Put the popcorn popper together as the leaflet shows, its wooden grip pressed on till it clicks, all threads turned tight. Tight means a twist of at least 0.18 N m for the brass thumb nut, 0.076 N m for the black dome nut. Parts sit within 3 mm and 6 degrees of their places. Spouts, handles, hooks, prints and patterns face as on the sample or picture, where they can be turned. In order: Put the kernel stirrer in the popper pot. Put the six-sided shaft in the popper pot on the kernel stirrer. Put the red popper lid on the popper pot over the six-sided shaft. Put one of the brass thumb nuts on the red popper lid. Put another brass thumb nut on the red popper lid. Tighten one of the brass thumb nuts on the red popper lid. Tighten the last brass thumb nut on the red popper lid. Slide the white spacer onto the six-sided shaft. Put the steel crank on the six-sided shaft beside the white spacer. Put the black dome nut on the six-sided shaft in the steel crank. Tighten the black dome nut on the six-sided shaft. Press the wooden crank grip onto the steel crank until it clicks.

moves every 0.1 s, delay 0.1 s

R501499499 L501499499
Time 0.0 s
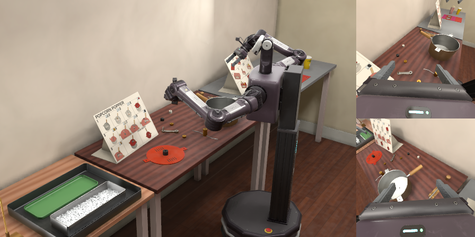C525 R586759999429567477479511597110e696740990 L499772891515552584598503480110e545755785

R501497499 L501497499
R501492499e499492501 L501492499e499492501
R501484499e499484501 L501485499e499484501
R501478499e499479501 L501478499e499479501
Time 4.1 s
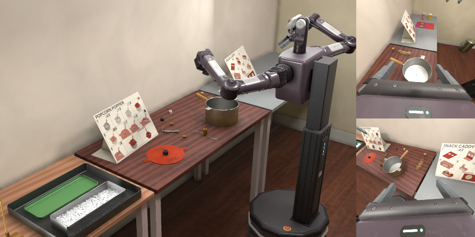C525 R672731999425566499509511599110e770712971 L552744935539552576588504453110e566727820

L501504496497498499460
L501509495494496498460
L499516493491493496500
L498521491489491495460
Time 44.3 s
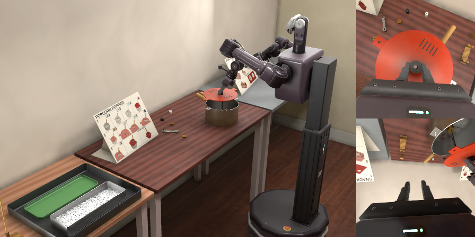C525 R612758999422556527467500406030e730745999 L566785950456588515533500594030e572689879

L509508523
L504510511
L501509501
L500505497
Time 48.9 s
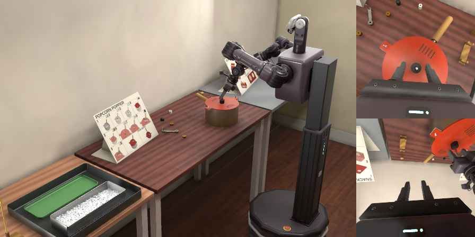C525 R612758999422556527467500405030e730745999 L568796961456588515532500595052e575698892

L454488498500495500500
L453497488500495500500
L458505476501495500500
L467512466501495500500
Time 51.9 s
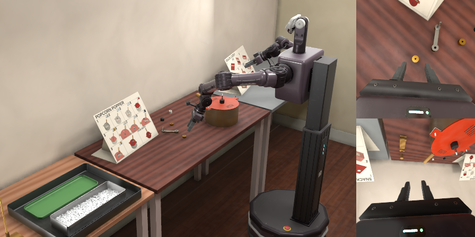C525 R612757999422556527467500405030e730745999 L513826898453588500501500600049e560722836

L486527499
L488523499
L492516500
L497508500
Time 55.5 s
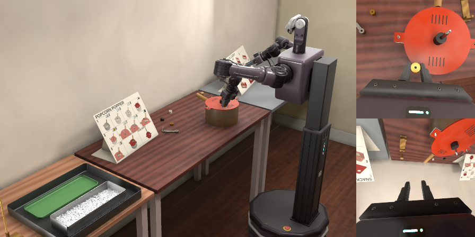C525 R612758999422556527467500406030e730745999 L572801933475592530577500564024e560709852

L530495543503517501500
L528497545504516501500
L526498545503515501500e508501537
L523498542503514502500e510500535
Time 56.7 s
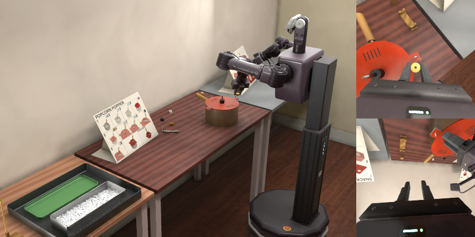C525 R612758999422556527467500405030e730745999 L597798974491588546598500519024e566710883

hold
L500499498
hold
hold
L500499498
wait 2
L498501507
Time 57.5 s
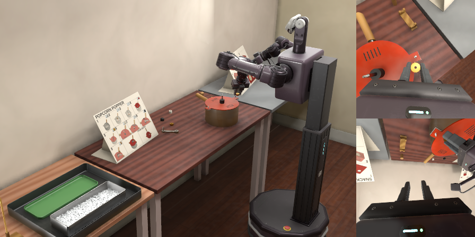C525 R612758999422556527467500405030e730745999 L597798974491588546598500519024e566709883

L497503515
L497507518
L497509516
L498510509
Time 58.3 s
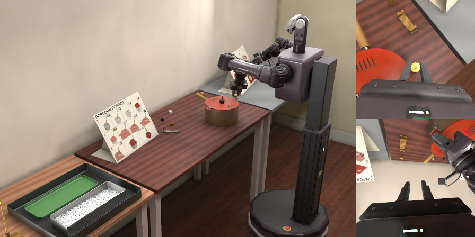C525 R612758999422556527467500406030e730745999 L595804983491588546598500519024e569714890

hold
L501502499
L500504499
L500503498
hold
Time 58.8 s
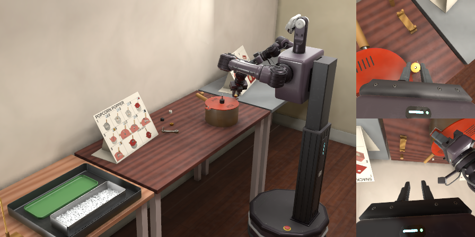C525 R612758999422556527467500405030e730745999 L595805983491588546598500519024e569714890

hold
hold
L500500498500500500522
hold
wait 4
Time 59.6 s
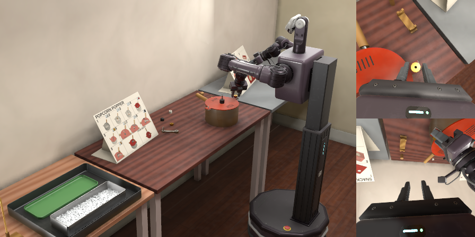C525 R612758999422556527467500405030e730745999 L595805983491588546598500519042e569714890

hold
hold
hold
L501499499
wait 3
L500488496
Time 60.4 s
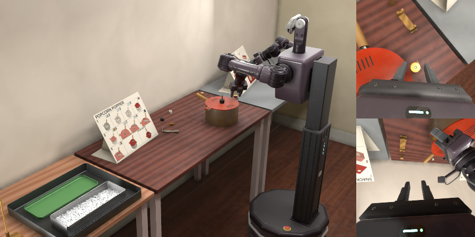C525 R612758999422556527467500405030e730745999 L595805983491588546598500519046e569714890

L499477492500499500504
L493471485500497500500
L485469477499494499500
L477470471499490499500e493481474
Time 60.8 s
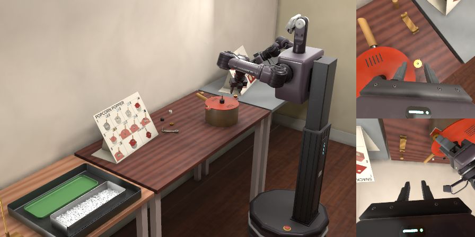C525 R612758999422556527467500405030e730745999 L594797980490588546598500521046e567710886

L470474467498488499500
L470477468498488499500
L473479471499489499500
L480484478499492500500
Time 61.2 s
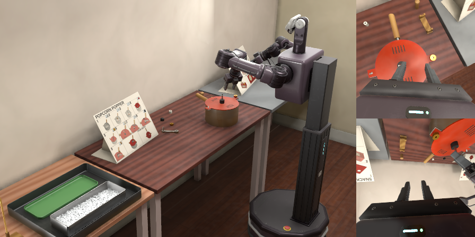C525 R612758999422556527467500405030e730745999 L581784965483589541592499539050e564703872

L486489485499494500500
L493494492
hold
hold
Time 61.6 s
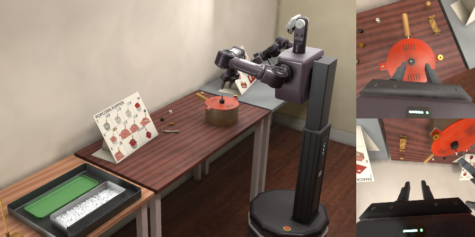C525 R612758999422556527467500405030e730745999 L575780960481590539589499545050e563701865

hold
hold
B504507494
B510518484
B518530473
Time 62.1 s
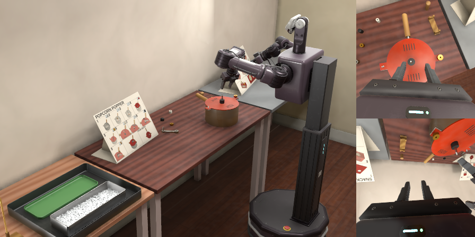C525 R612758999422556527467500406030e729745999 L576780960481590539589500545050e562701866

R495499496500500499500 B524540466
B528547460
B530550456
B531550456
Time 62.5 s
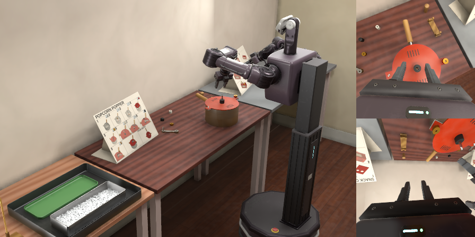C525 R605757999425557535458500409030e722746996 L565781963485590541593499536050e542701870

B528546459
B524539465
B518529473
B511518483
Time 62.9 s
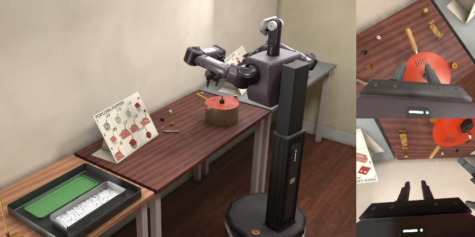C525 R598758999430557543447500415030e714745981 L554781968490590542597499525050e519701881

hold
hold
hold
hold
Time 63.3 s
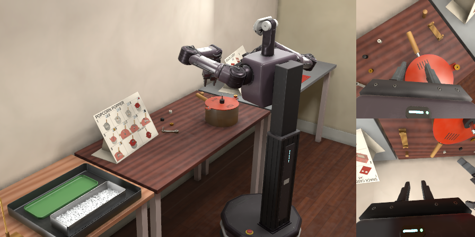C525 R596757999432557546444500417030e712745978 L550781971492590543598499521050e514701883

hold
hold
hold
hold
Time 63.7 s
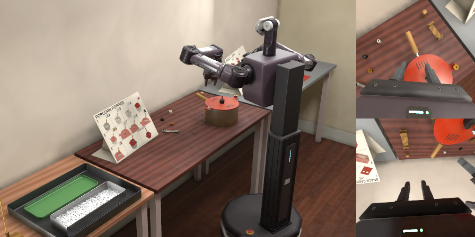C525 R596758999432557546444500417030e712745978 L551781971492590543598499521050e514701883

hold
hold
L492506494500497500500
L482513488500494500500
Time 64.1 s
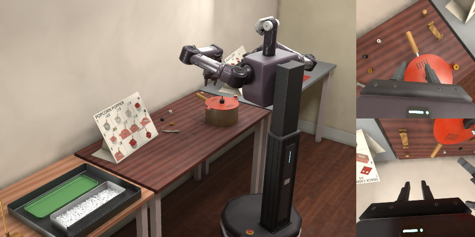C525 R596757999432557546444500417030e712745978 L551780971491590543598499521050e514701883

L472519483500491500500
L466523479499489500500
L463527476499488500500
L461528476500487500500
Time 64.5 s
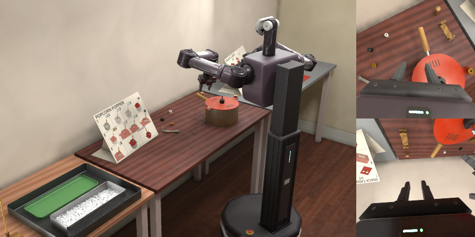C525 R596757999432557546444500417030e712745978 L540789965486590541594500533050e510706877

L461528476501487501500e491514477
L461528476501487501500e493512478
L461528475500487501500e494514480
L460528475500487501500e495515481
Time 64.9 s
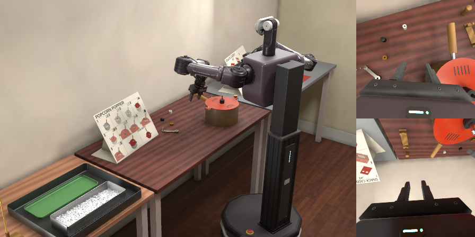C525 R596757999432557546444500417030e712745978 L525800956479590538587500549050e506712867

L461528476501487501500e496514482
L461527476502487501500e497513482
L464525478502488501500e498513484
L468523480502490501500e499510487
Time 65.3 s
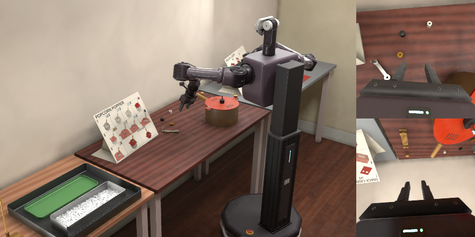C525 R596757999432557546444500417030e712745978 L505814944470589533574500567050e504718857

L476517484501492501500e500506493
L485510490501495501500e499506496
L493505495500497501500
hold
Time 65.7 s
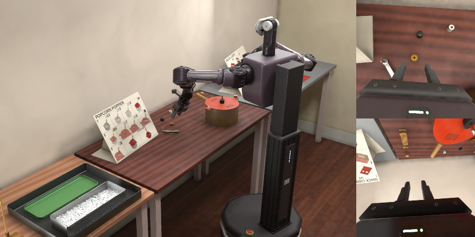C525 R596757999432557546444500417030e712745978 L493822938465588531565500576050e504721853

hold
hold
hold
hold
L497509503501500500500
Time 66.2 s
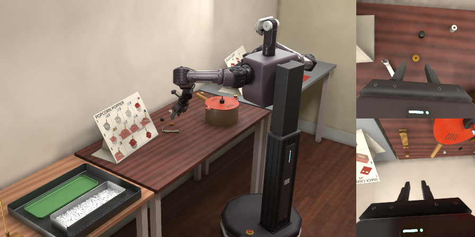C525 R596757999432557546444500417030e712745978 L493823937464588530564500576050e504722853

L493519507
L490526508
L489527509
L491523508
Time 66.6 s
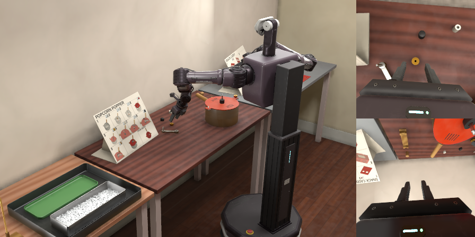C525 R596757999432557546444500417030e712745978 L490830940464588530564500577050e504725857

L494516506
L498507502
L500501499
hold
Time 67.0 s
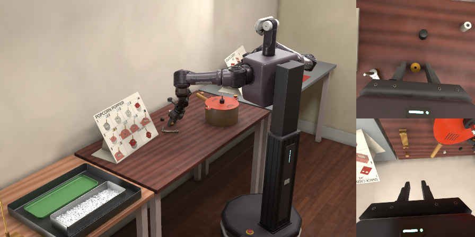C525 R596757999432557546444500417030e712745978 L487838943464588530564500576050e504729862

L501499499500500500460
L501499500500500500460
L501499500500500500460
hold
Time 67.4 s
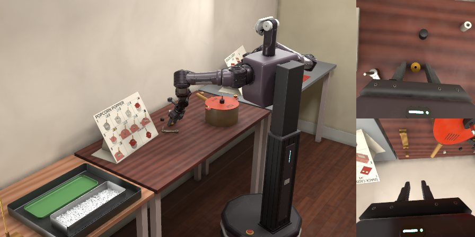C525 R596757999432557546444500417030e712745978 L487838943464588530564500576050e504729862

L500499499500500500463
hold
hold
hold
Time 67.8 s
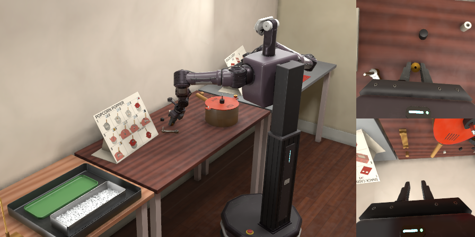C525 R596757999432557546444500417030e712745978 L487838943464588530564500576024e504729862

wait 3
L502488499
L505476498500501500500e498487494
L516469497500503500500e498484491
L529467495500504500500e498486489
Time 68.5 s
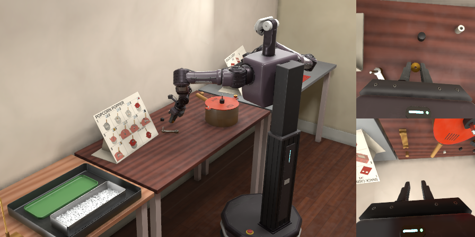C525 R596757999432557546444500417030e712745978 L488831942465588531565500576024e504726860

L539469494500506500500e498487491
L545471493500507500500
L547472493500507500500
L548473493499507499500
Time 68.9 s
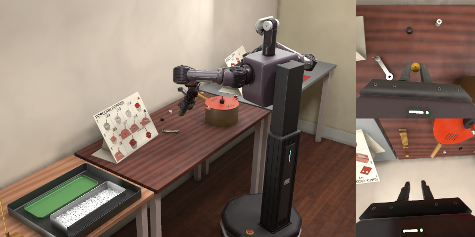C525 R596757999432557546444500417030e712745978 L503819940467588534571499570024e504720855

L548473493499507499500
L548473493500507500500
L548473493500507500500e502487517
L547474493500507500500e504484523
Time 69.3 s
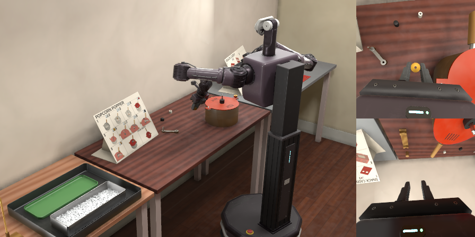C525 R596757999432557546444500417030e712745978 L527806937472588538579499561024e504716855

L546480493500506500500
L544486493500506500500
L534492494500505500500
L523497496
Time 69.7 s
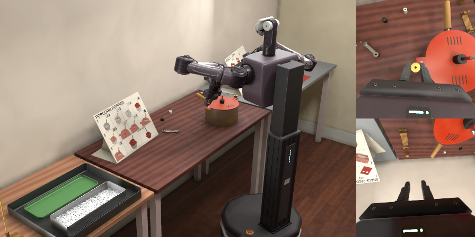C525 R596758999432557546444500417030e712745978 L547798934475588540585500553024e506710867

L512499498500501500500
hold
hold
hold
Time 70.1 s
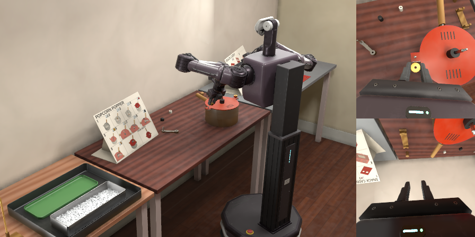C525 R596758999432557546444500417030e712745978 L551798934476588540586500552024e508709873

L496502505
L492504513
L490507516
L490510514
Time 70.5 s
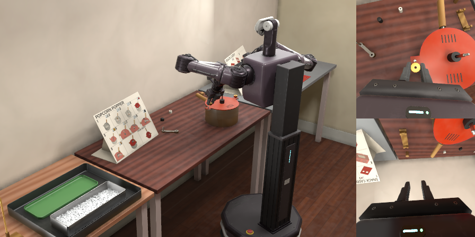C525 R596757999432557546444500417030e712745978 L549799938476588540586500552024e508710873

L494511508
L498509501
hold
L501501498
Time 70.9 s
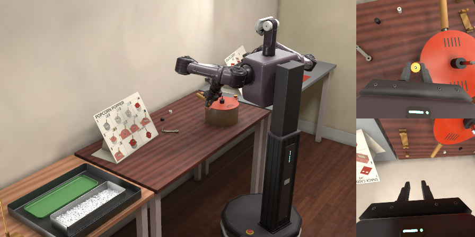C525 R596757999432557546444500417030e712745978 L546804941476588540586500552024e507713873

hold
hold
L500502499
L500504499
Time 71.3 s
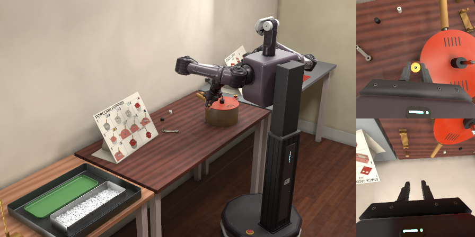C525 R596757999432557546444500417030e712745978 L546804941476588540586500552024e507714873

Le500499500
L500500499
hold
hold
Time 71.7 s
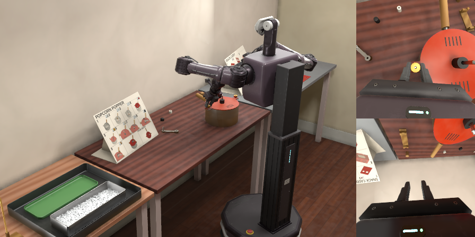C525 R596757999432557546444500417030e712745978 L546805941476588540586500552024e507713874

L500500499500500500522
hold
hold
hold
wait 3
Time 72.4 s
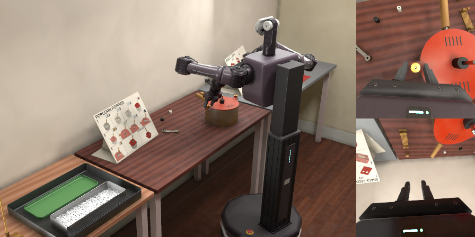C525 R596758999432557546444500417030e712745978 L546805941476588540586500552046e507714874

hold
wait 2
R500503497501498497510 L501490497
R500507495501496493500 L502480495500499499494
R500510493501495490500e481502512 L503477494499495496500
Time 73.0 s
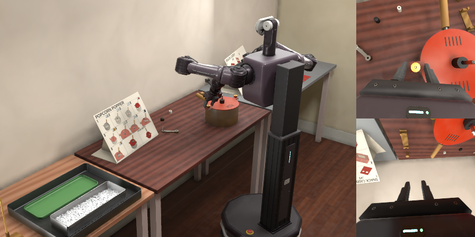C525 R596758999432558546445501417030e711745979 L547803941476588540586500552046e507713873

R499514492502493487500e479498515 L503481495498491494500
R499516491502491485500e478494515 L501489497498488492500
R499517491501491485500e480487515 L500497499498486491500
R499517491501491485500e485478515 L500501499497485491500
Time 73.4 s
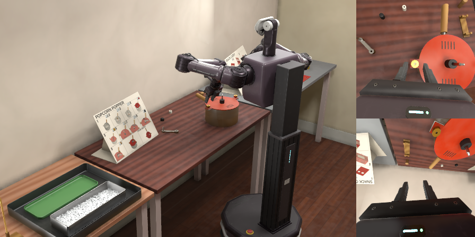C525 R596764998440569540456513411040e703744984 L548796939479591536578494562040e507709871

R500517490501490485500e486474513 L500501499497485491500e504494505
R501517490500489485500e486474511 L500500500497485492500e504488505
R501517490500489486500e485476510 L501500499497485493500
R501517490500489486500e481478509 L500501499496485493500
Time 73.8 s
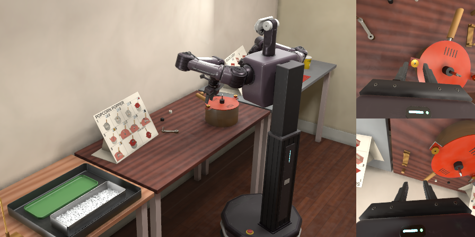C525 R595772994451581533474522406040e697734990 L547796939484595527561488579040e508706873

R501516490499489486500e482481509 L500501500496485492500
R500516490498488486500e480482508 L500501500496485493500
R500516490498488487500e479486506 L500501499496485494500e503496506
R500516490498487487500e479488505 L500500499496484494500e505490507
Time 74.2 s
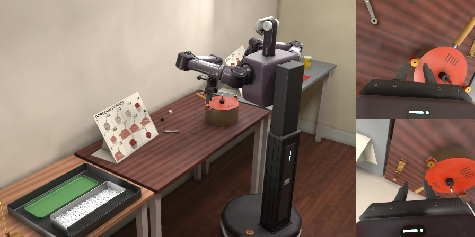C525 R595780991464590524495524403040e689725993 L547797939490598518539488591040e509707874

R501516490497487488500e478489505 L500500499495484494500e502494504
R501515490496487488500e478489504 L500499500495484495500e504494508
R501516490496487488500e477490503 L500500499495485495500e506492509
R501516490496487489500e476490502 L500500499495486496500
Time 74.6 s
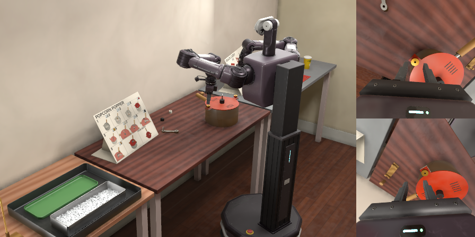C525 R596787987479597514519518404040e680719995 L547797940495599509515492599040e510703877

R500515490496487490500e476490501 L500500499495487497500
R500513491495488490500e477491501 L500500499497490498500
R501512492495489491500e479490500 L501500499498494498500
R501508493497492494500e483491499 L501499499499497499500
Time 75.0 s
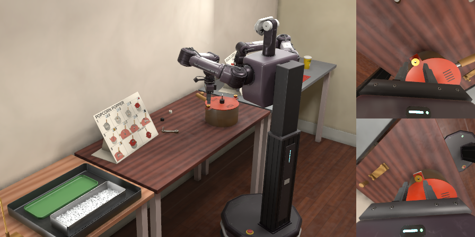C525 R596794983493600504540507409040e670715996 L547797940499600501495499600040e512703879

R501505495498495496500e488494499
R500502497e492497499
R500500498499499500500
hold
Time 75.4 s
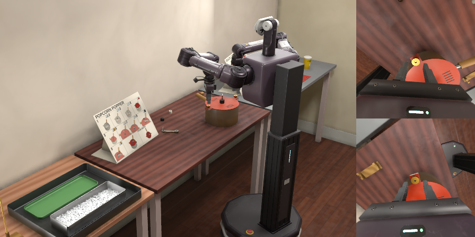C525 R596797981500600500548500412040e665712996 L547797940500600500492500600040e512703880

R501500500
R501500499501497500500
R501499499501480500500e496483497 L500500499
R500499499500461500500e496477496
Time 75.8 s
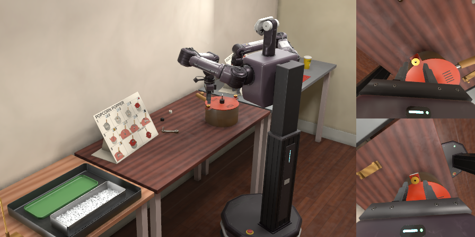C525 R596797981500600500550500413040e666712996 L547797940500600500493500600040e512703880

R500499499500453500500
R501500499500452500500
R501499499500451500500e497493498 L501499499500499500500
R501499499500451501500
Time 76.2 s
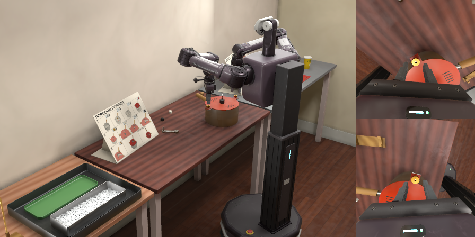C525 R595797981500600500588500453040e664705994 L547797940500600500493500600040e512703880

R500499499500452501500
R500499499500452500500e496492498
R501499499500452500500
R501499499500452501500
